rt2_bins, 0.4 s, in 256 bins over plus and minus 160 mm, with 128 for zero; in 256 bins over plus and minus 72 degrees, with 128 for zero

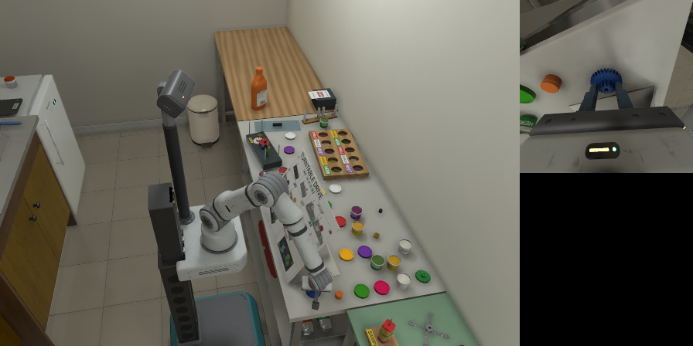R 404 -298 28, 11 35 -93, -96 27 -1, 33. Base. Camera -1 -1125 1462, 15 72 -67, 98 -20 1

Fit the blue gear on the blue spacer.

0 128 128 128 128 128 128 216 128 128 128
